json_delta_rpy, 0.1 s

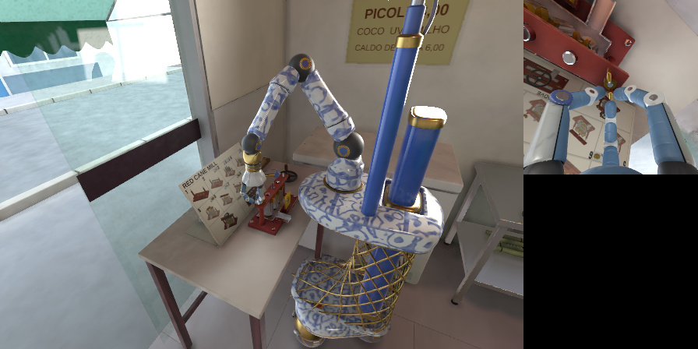R 359 222 153, 1 0 -100, -3 100 0, 14, tips 0 -18 143, 12 7 142, -12 7 142. Base. Camera -55 913 772, 41 -75 -53, -89 -46 -4

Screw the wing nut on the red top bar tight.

{"arm": {"grip": 0.18, "index": {"index_x": -0.5, "index_y": -0.3, "index_z": -1.0}, "middle": {"middle_x": 0.6, "middle_y": 0.7, "middle_z": -1.0}}}
